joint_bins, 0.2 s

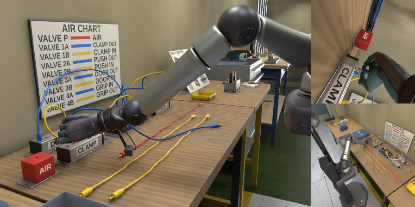R joints -52 73 -31 67 13 -27 -56, 736 403 73, 92 -20 -34, 22 98 1, 2, tips 17 34 106, 18 58 109, 7 45 63, -10 43 56, -22 42 51. Torso joints 719. Base. Camera 126 967 366, 45 -86 -24, -89 -46 -2

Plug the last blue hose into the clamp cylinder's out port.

131 131 132 127 129 117 133 0 128 128 128 128 128 128 128 128 128 128 128 128 128 128 128 128 128 128 128
